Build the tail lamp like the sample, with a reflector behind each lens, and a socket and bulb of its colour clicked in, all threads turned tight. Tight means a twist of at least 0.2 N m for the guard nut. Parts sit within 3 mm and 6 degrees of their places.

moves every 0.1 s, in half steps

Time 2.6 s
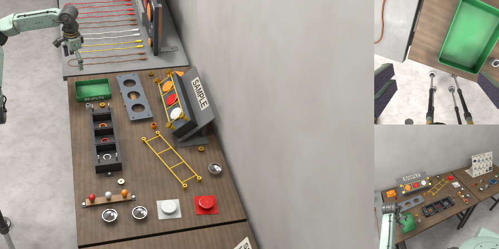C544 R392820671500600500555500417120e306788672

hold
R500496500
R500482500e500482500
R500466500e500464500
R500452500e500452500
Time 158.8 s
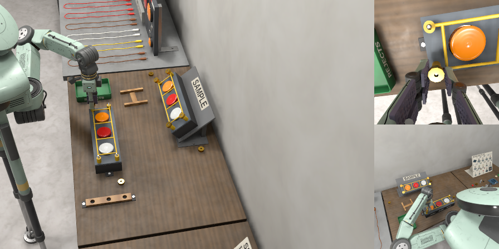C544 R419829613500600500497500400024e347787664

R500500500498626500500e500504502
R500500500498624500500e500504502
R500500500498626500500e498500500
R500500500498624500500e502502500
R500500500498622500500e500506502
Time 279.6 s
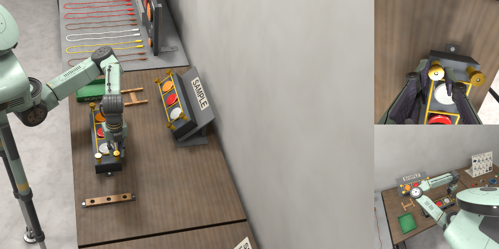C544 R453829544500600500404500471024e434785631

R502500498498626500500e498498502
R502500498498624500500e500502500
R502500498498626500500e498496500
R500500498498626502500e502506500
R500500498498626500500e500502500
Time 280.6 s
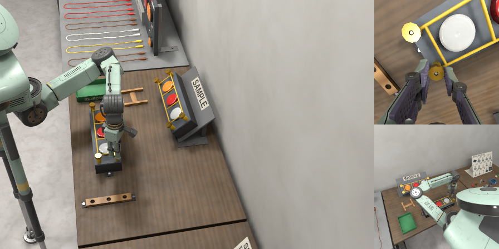C544 R453829544500600500536500593024e434785631

R500498498500532500500
hold
hold
R500498498500550500500e508516498
R500498498500592500500
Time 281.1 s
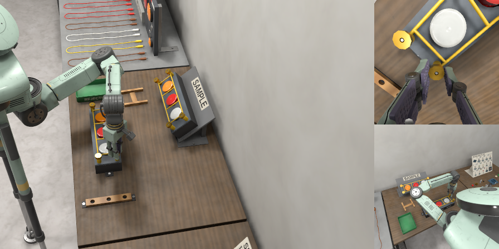C544 R453829544500600500558500582024e434786630

R500498500498576500500
R498500500498534500500e502510500
R500500498
hold
R500500498500500500514
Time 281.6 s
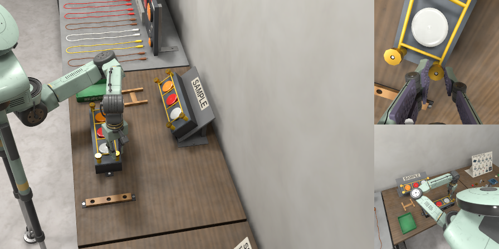C544 R453829544500600500581500558024e436790630

hold
hold
hold
R500496500
R500478500e492472500
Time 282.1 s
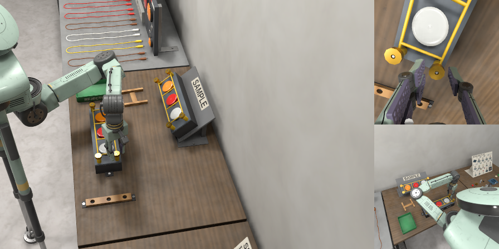C544 R453828544500600500581500558038e436790630

R496458500500500500522e482444499
R484444497e482444497
R470440493e488456493
R464440492e492464490
R462438492e491464488
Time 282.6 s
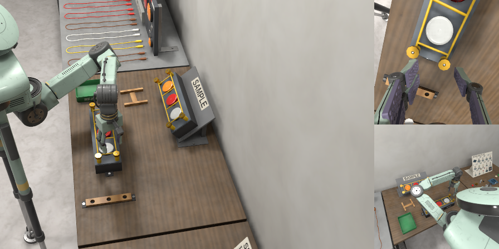C544 R448815543500600500581500558060e432777629

R462438492e491466486
R466442491e491466486
R478466495
hold
R500500500
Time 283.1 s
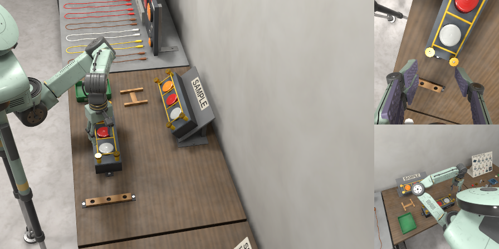C544 R441804541500600500581500558060e430771626

hold
hold
hold
hold
hold
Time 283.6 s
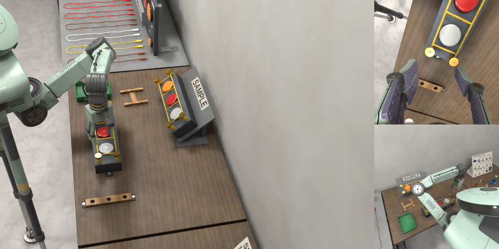C544 R441804541500600500581500558060e430771626

hold
hold
hold
hold
hold
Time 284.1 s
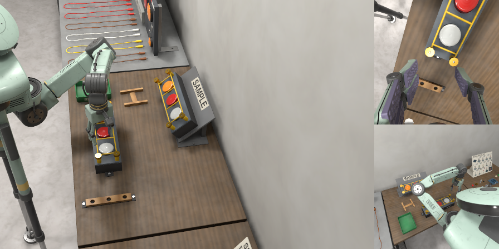C544 R441804541500600500581500558060e430771626

done
